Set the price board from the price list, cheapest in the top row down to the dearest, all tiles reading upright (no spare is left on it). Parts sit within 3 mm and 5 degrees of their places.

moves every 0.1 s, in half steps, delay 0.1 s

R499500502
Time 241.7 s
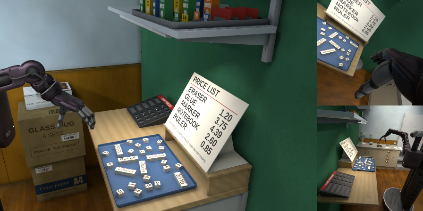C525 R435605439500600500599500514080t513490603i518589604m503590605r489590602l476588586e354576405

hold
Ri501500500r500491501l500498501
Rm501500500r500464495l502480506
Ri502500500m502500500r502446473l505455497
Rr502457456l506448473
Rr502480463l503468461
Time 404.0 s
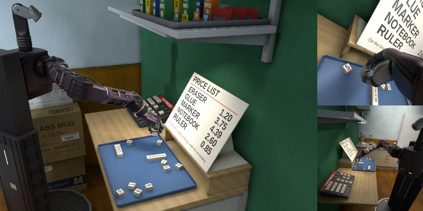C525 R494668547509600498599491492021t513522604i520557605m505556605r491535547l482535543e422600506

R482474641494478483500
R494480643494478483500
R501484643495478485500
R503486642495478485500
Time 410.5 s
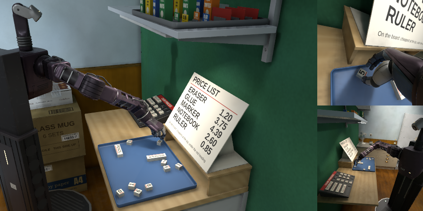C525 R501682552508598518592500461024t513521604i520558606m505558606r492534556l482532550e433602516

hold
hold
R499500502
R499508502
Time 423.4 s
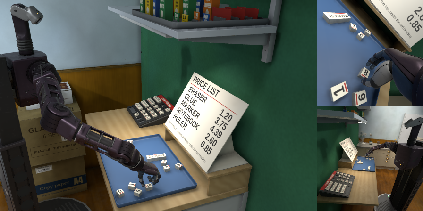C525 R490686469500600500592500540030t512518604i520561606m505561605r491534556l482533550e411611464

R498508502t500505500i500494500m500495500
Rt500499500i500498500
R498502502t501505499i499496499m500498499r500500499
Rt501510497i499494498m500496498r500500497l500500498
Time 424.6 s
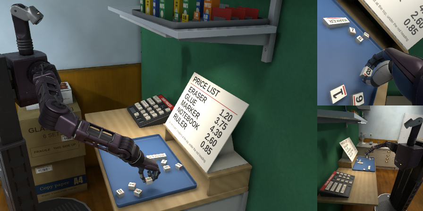C525 R490677472500600500592500540021t512522604i520556606m506556605r492533551l483533546e409604462

R500454636506500498500
R500464650r500501498l500501498
R496472650506502500500e538486517
R496478652506502500500e544506521
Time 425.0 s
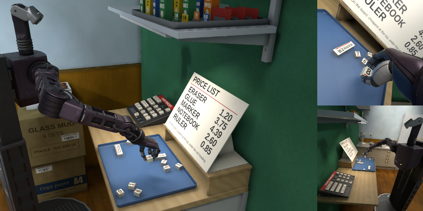C525 R490669494501600502592498540021t512522604i520556606m506556605r492533549l482533544e412596463

R496480652506502498500e552514527
R494482650506502498500r500501499l500501499e559514537
R494484650508502498500
R496486650
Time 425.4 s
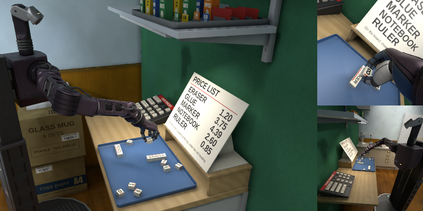C525 R489665527501600506592496539021t512522604i520556606m506556605r492535548l482535543e425599471

R500488650506500498500
R502488652506500498500r499501499
R508488650506502498500e585502597
R514488648506502498500
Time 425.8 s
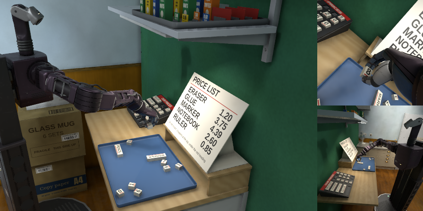C525 R489663553502599510592494539021t512522604i520556605m506556605r492535547l482535542e438600482

R522488646506502498500
R526492646
R532492645504500498500
R536492643506500498500
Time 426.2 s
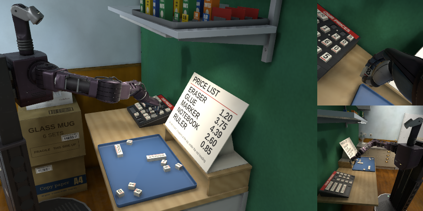C525 R493661582503599513593492537021t512522604i520556605m506556605r491536547l482535542e452601505

R538494643e524506638
R542500641504502498500e512508646
R542506631504502496500e498514640
R538518613e484524624
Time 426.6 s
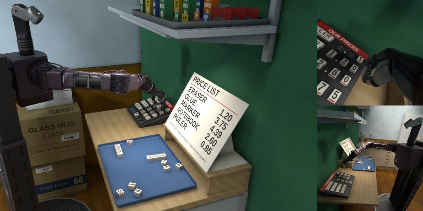C525 R501660611503599516593491537021t512522604i520556605m506556605r491536547l482535542e457602533

R531524582504500498500e480528602
R521530550
R514524522
R506514506
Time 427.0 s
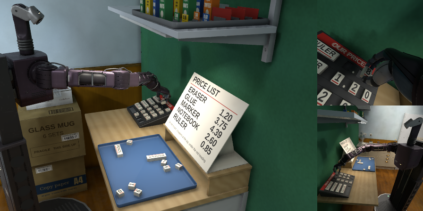C525 R508664629504598518593490536021t512522604i520556605m506556605r491536547l482535542e454607554

hold
hold
hold
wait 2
R498498498
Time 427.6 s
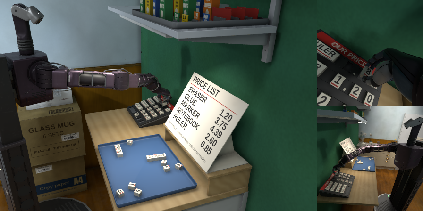C525 R509666630504598518593489536021t512522604i520556605m506556605r491536547l482535542e453608556

hold
hold
R496498500
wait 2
R498510500500504498500
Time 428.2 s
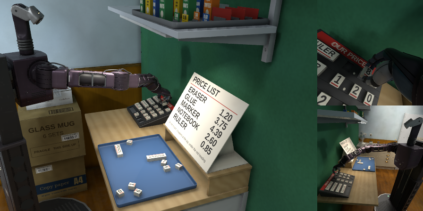C525 R509666630504598518593489536021t512522604i520556605m506556605r491536547l482535542e453608556

R500520502500506498500
R500524502
R502518502
R502514500
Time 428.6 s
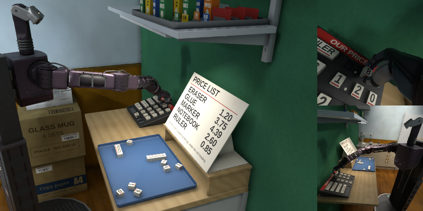C525 R509671630505598518593489534021t512522604i520556605m506556605r491536547l482535542e452611558

R502512500
R502506500498502496500
R504502500496502490500
R498502500490504478500
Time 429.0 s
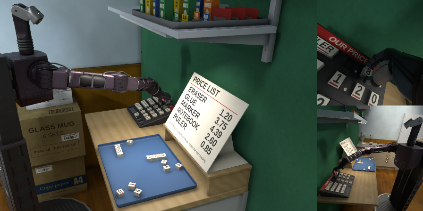C525 R511672630508598517593487533021t512522604i520556605m506556605r491536547l482535542e451612559

R492506504484506470500
R492506504488506476500
R494506504
Rt503514496m499495499
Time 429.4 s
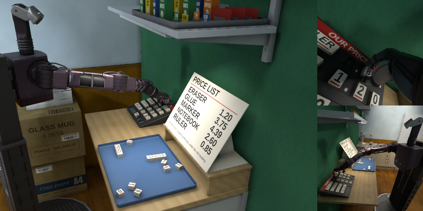C525 R510674630523597509592475531021t512522604i520555605m506556605r491536547l482535542e450614561

hold
hold
hold
hold
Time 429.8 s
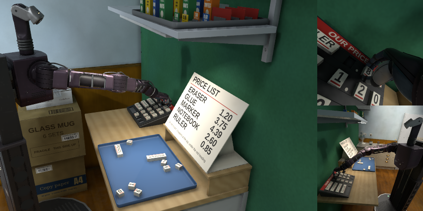C525 R510674630523597509592475531021t513522604i520556605m505556605r491536547l482535542e450614561

hold
R496498502
hold
hold
hold
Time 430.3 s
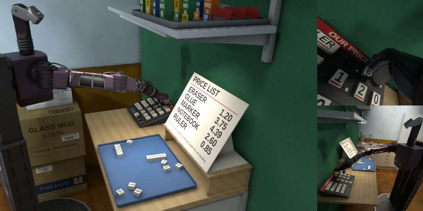C525 R510674630523597509592475531021t513522604i520556605m505556605r491536547l482535542e450614561

Rt501507498i500496499m500497499
Rt501500500i500499500m500499500
Rt500498500i500502500m500502500
Rt500496500i500504500m500504500
Ri500504500m500504500
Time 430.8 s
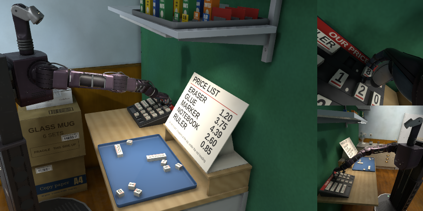C525 R510674631523597510592475532025t512520604i520557606m505558605r491536547l482535542e450614561

Ri500503500r500500501l500500501
Rm500501500r500499503l501498502
Rl501498504
R494488498
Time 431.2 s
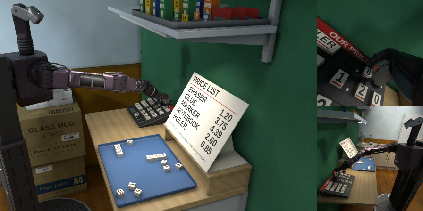C525 R510674631523597510592476532031t512518604i520561606m505561605r491535549l482534544e450614561

R490470498r500500502l500500503
R482454484r500500503l500500502e519462464
R473448460l500500503
R461454425t501503500i500497500m500498500r500499504l500499503
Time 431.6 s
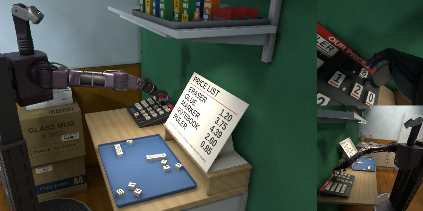C525 R508668629523597510592475531031t512517604i520561606m505561605r491535552l482533547e452610558

R450468395t501508499i499495499m500496499r500499502l500500501
R446482377t500503500i500498500m500498500r500499502l500500501e516476366
R444490367t500499500e504478364
R448496367
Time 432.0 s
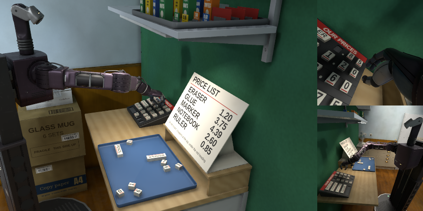C525 R498662605523597510591475531024t513522604i520558605m505559605r491534555l482533549e457603529

R456498365i500501500
R468504361498500504500
R478506360
R490510360498504502500
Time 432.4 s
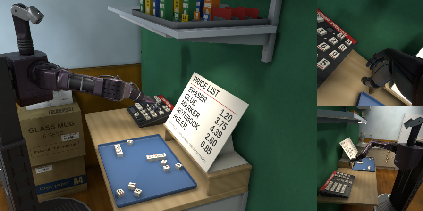C525 R491662578522597510592476531027t513519604i520559605m505559605r491533555l482533550e451602503

R502514362498510502500
R516518364498528506500
R526520368498554510500
R532522372498576514500
